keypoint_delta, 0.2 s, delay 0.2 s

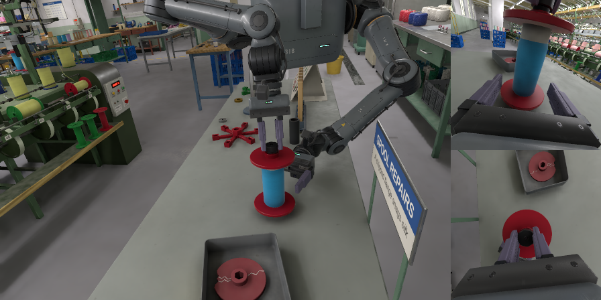R 76 336 635, -1 95 -30, -100 0 5, 30. L 103 475 670, -62 10 -78, -78 -1 62, 94. Base. Camera 544, -6 47 88, 99 12 0

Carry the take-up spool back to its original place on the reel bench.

R487460494470499500530499498 L537470546500499500500499500 B500500500
